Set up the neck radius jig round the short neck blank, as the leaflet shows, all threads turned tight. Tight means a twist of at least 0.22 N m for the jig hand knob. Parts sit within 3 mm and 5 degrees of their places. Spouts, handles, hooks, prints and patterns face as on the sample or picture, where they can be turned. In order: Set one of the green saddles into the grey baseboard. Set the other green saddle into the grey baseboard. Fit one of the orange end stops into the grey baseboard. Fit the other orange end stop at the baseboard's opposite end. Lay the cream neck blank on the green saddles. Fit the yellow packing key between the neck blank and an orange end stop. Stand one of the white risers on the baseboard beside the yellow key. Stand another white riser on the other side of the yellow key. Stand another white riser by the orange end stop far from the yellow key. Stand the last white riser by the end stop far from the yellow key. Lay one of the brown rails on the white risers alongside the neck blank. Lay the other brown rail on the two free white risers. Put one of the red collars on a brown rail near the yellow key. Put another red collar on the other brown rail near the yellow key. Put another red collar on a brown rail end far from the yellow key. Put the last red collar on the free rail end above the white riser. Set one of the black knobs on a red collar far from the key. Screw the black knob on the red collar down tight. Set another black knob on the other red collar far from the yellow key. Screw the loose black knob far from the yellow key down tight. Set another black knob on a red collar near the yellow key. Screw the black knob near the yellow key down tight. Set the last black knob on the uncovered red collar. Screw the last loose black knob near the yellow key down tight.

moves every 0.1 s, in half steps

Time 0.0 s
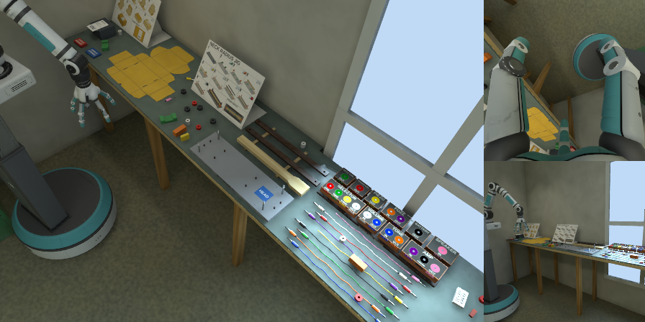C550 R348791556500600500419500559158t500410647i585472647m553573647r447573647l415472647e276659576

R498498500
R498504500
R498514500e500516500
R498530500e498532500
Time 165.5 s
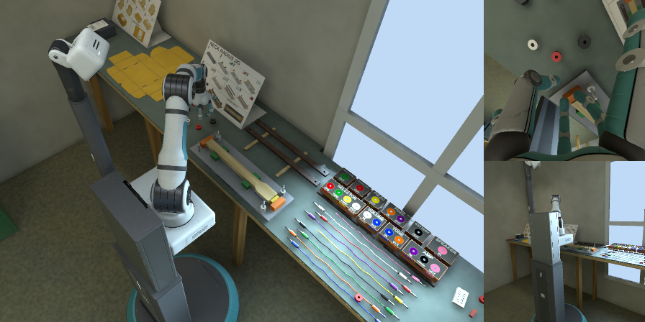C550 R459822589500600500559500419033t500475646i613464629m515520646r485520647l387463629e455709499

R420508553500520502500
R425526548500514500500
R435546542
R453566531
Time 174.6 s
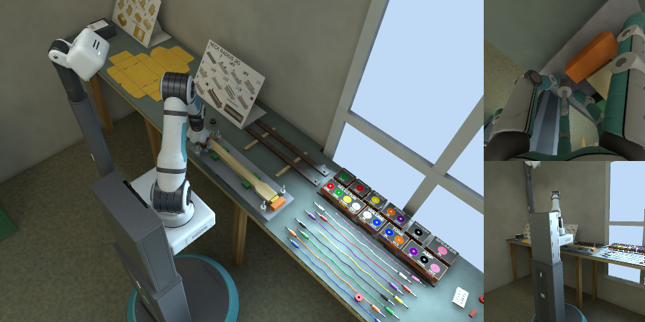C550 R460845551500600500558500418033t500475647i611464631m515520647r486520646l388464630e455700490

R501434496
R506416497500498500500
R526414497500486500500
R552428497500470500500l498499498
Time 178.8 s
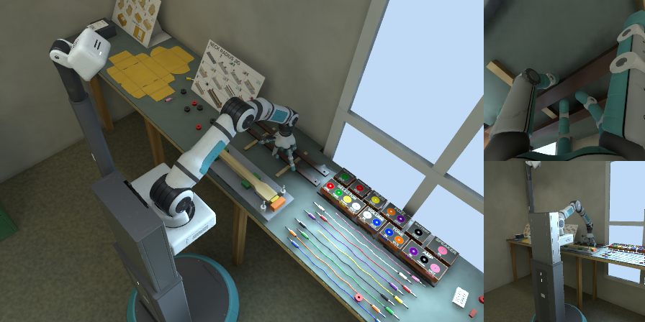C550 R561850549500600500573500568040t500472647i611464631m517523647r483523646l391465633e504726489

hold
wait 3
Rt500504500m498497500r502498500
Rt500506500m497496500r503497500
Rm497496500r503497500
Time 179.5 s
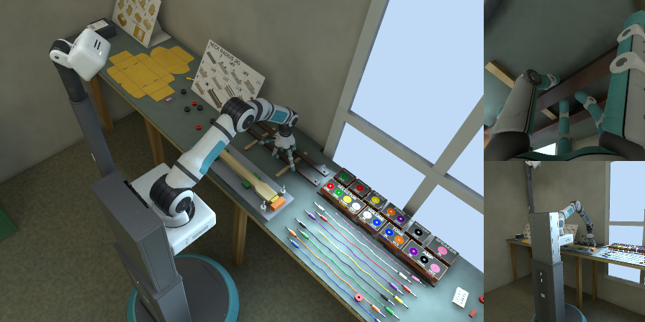C550 R561850550500600500573500568036t500475647i611464631m516521647r484521646l391465633e504727489

Rt500506500m497496500r503496500
Rt500501499m497496500r503496500
Rm500499500r503496500
Rt500513493i500500499m494491494r506492495l497499497
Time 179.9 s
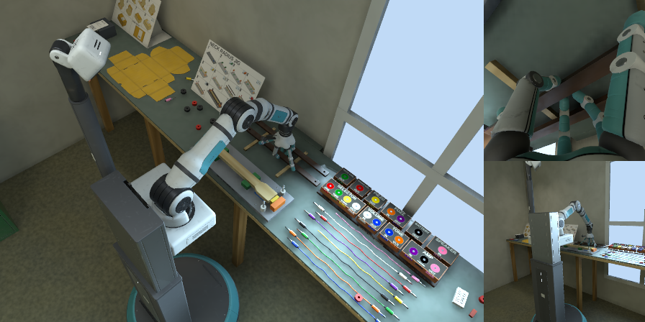C550 R561850550500600500573500568030t500476647i611464631m513519647r487518647l391465633e504727489

Rt500525485i498501502m488483488r511485489l500500499
Rt500533478i495502504m484477483r515478483l503501503
Ri494502505m486478484r513478484l505502504
Ri494502505m488477484r511478485l505502504
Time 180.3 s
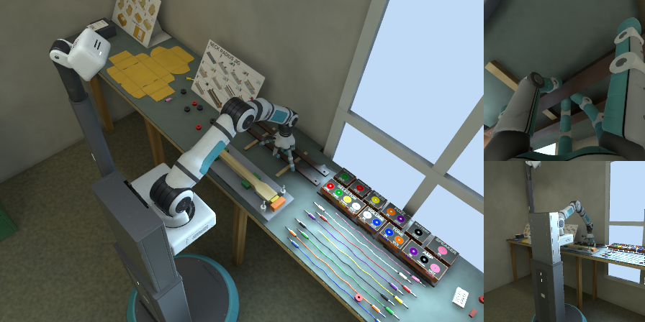C550 R561850550500600500573500568024t500480646i605466636m509518645r491518645l396466637e504727489

Ri494502505m490477485r510477485l504501503
R501488496r509477485l505501503
R501472496
R500448498m491476485l503501502
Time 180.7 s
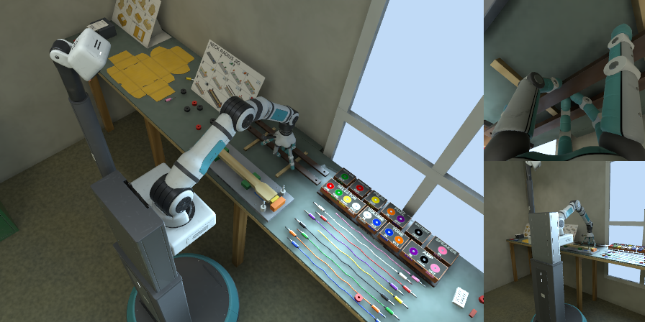C550 R561846549500600500573500568024t500480646i600468640m509518645r490518645l401468640e504725489

R500424498r509477485l504502503
R493408495
R479408487m492475485r508476485l503501502
R458422479r507476485l500500499
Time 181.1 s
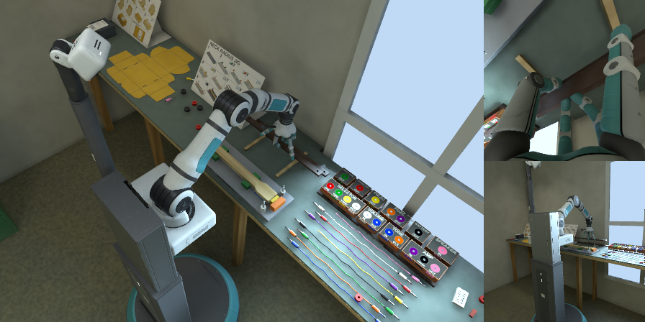C550 R558827548500600500573500568024t500480646i600468640m510518645r490518645l404469643e499714484

R433446467
R416470460m493475485l500500499
R409486460r507476485l504501502
R409496458m494475485r506476485l506502503
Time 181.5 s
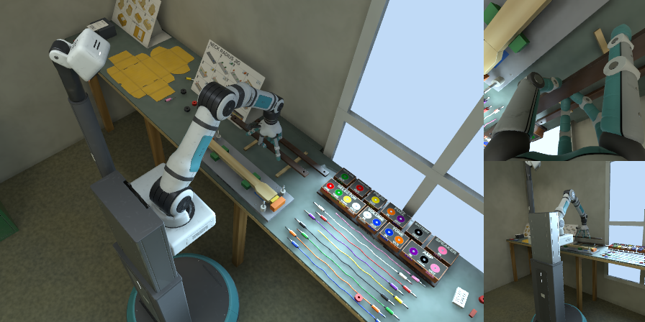C550 R539822540501600500573499568024t500480646i600468640m510517645r490517645l406469643e488700477

R409502458
R420508462
R435514469
R458520479t500530479m494475485r505476486l502500501
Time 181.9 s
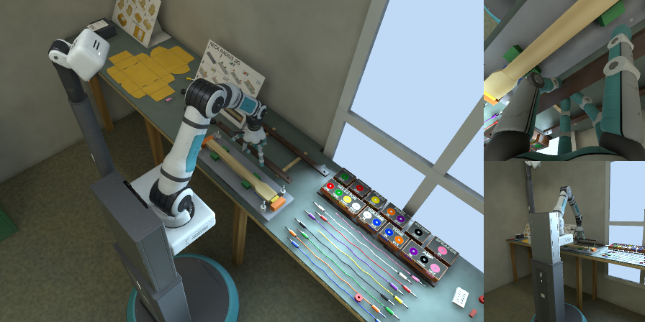C550 R524824533501600500573499568024t500480646i600468640m510517645r490517645l410471644e479693472

R482520489
R497518494
R499516496m495475486r504476486
R500512498
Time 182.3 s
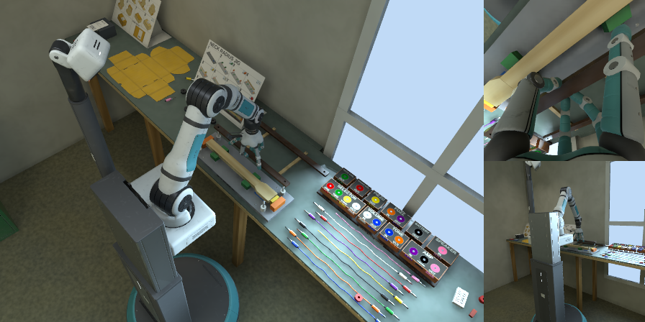C550 R521829532500600500573500568024t500480646i600468640m510517645r490517645l411471645e479694473

hold
Rm496475486r503475486
hold
hold
Rm497474486r503476487
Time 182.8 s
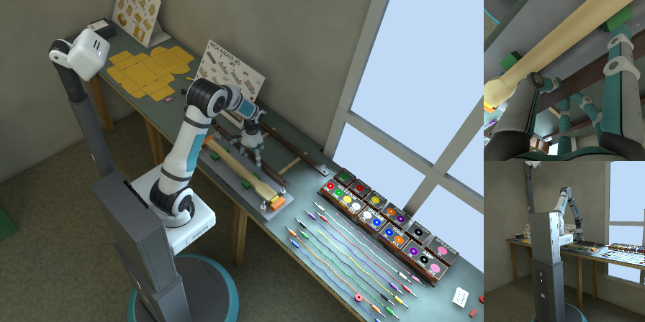C550 R521830533500600500573500568024t500480646i600468640m510517645r490517645l411471645e480694474

hold
hold
R501504496m498475486r502475487
R501510494
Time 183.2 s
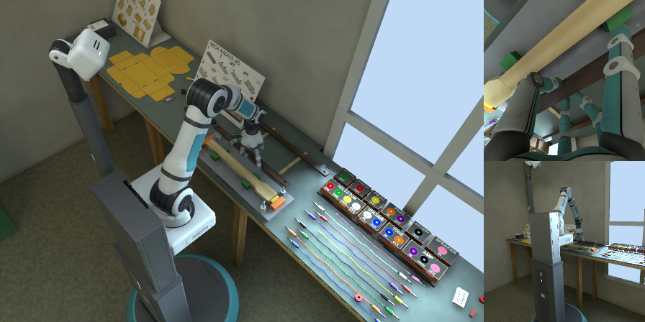C550 R521830532500600500573500568024t500480646i600468640m510517645r490517645l411471645e480694474

R501512494502500502500
R499510496
R499510496m499474487r501475487
R500510498
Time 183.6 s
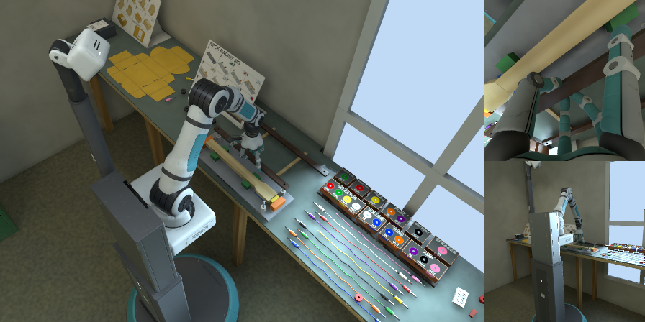C550 R521833532499600501573500568024t500480646i600468640m510517645r490517645l411471645e481696475

R500506498
hold
Rm500474486r500475487
hold
R502500498m500475487r499475488
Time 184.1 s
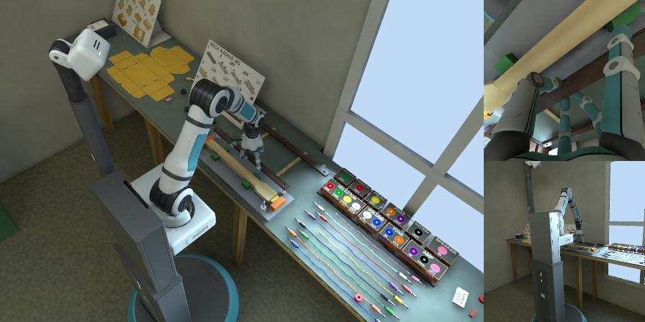C550 R521834532499600501573500568024t500479646i600468640m511517645r489517645l411471645e481696475

R502506498t500530480m501475488r498476488
R499514496
R499516496t500529481m502476489r497477489
R500514498
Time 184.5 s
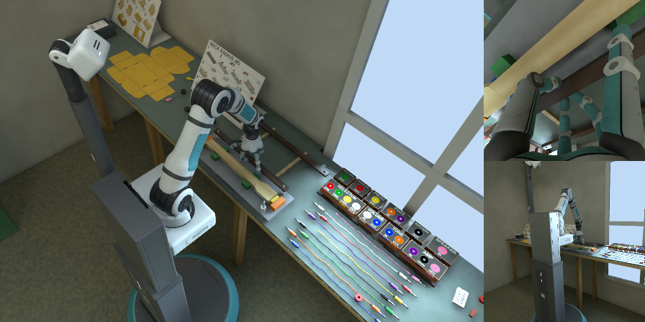C550 R521837532499600501573500568024t500479646i600468640m511516645r489516645l411471645e482697477

R500508498t500529481m503477490r496478490
Rm504477490
hold
Rr495478491
R499508496
hold
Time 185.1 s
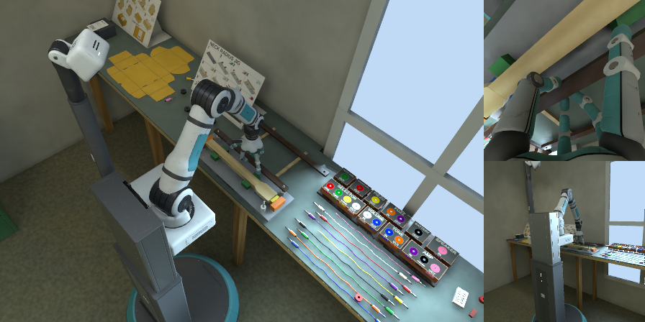C550 R521837532499600501573500568024t500479646i600468640m511516645r489516645l411471645e483698477

hold
R501506496
R501502496m505477490
R501502496
R503502493
R501502496m506477491r494478491
R498502498
hold
R496502501
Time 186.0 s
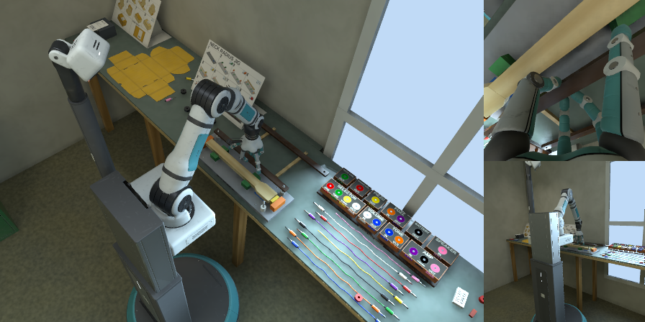C550 R521837532499600501573500568024t500479646i600468640m511516645r489516645l411471645e483698477

R498504498r493478491
R501502496
R503500493t500528481m506478491r493479491
R501502496
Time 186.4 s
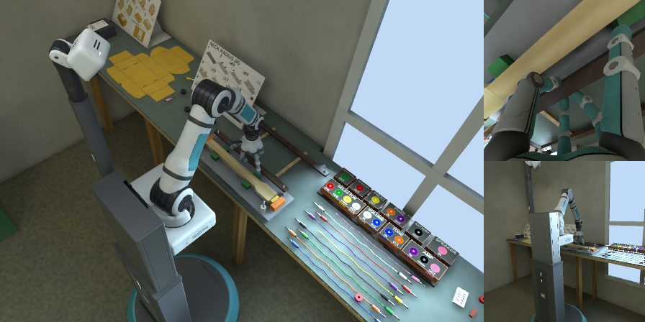C550 R521838532499600501573500568024t500479647i600468640m511516645r488516645l411471645e483698477

hold
hold
hold
R499508496
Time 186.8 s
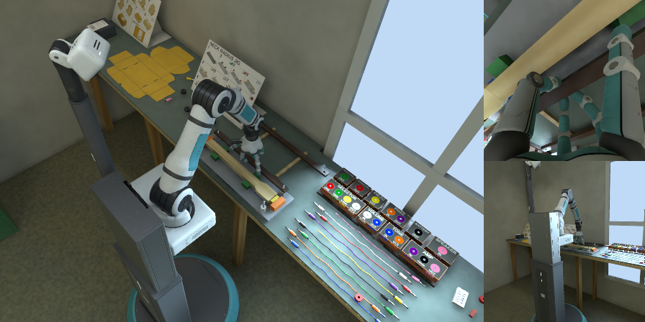C550 R521839532499600501573500568024t500478647i600468640m512516645r488516645l411471645e483698477

R499518496
R499520496
R499516496
R499508496
